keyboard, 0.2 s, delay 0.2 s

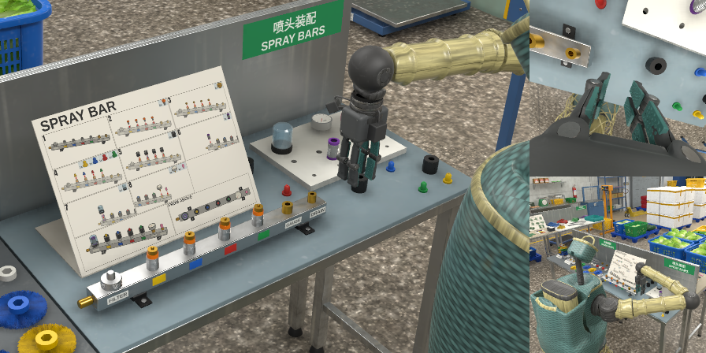R 231 949 1528, -1 100 1, 78 1 62, 36. Base. Camera 1050, 2 54 84, 100 -4 0

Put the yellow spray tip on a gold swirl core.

> d41 f8 w23
